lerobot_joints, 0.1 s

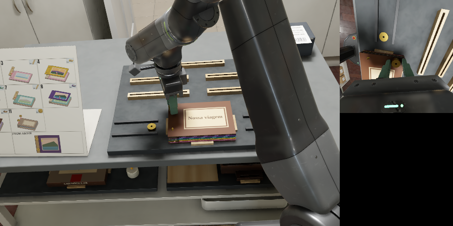R joints -37 42 85 0 53 116, 505 253 948, 0 0 -100, 98 20 0, 32. Torso joints 497. Base. Camera -198 222 1586, 72 4 -69, -2 -100 -8
{"j1.pos": -37.0, "j2.pos": 42.0, "j3.pos": 85.4, "j4.pos": -0.2, "j5.pos": 52.6, "j6.pos": 115.5, "grip.pos": 29, "t1.pos": 497.1, "forward.pos": 0.0, "left.pos": 0.0, "turn_left.pos": 0.0}

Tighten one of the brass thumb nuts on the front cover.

{"j1.pos": -37.0, "j2.pos": 41.9, "j3.pos": 85.5, "j4.pos": -0.3, "j5.pos": 52.5, "j6.pos": 85.5, "grip.pos": 29, "t1.pos": 497.1, "forward.pos": 0.0, "left.pos": 0.0, "turn_left.pos": 0.0}
